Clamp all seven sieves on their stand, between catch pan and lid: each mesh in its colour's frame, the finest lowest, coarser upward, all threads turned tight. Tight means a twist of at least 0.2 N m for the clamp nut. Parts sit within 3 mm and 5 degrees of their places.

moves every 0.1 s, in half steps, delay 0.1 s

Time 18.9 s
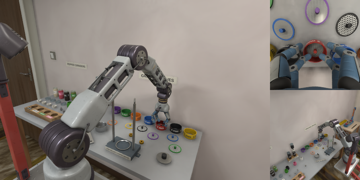C518 R549628480500600500413500549065t518459647i518541646m482519647r482481647e499514420

R466490450
R454500432
R446506421
R446512421
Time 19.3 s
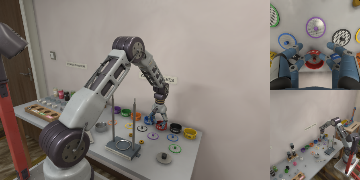C518 R541627468500600500413500549065t518459647i518541646m482519647r482481647e495506414

R452516431
R466520451
R480520470
R491512488
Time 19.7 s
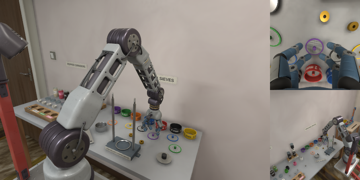C518 R533631456500600500413500549065t518459647i518541646m482519647r482481647e490499408

hold
hold
hold
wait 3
R503514499
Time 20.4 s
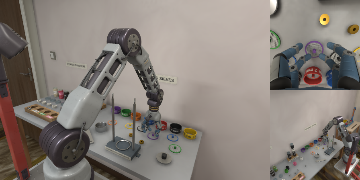C518 R532632455500600500413500549065t518459647i518541646m482519647r482481647e490499408

R503528499
R503532499
R501526498
R500518500
